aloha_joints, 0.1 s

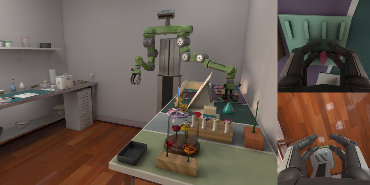R joints 0 -42 52 104 143 113 -115, 421 -197 115, 37 0 -93, -20 -98 -8, 31, tips 18 -24 146, 18 23 147, -18 23 147, -18 -23 147. L joints 66 23 53 2 25 -90 156, 293 695 28, -1 5 -100, 97 26 0, 17, tips 18 17 146, 18 -16 145, -18 -18 147, -18 17 146. Torso joints 802. Base. Camera 2078 695 437, -87 -44 -22, -46 89 1
[1.154, 0.400, 0.929, 0.034, 0.435, -1.574, 2.723, 0.13, 0.018, 0.017, 0.146, 0.018, -0.016, 0.145, -0.018, -0.018, 0.147, -0.018, 0.017, 0.146, 0.005, -0.735, 0.916, 1.815, 2.496, 1.973, -2.010, 0.25, 0.018, -0.024, 0.146, 0.018, 0.023, 0.147, -0.018, 0.023, 0.147, -0.018, -0.023, 0.147, 0.802, 0.000, 0.000, 0.000]

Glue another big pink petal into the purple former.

[1.154, 0.399, 0.935, 0.033, 0.436, -1.577, 2.724, 0.13, 0.018, 0.016, 0.145, 0.018, -0.016, 0.145, -0.018, -0.017, 0.146, -0.018, 0.015, 0.146, 0.005, -0.735, 0.916, 1.815, 2.496, 1.973, -2.010, 0.25, 0.018, -0.024, 0.146, 0.018, 0.024, 0.147, -0.018, 0.024, 0.147, -0.018, -0.024, 0.147, 0.802, 0.000, 0.000, 0.000]
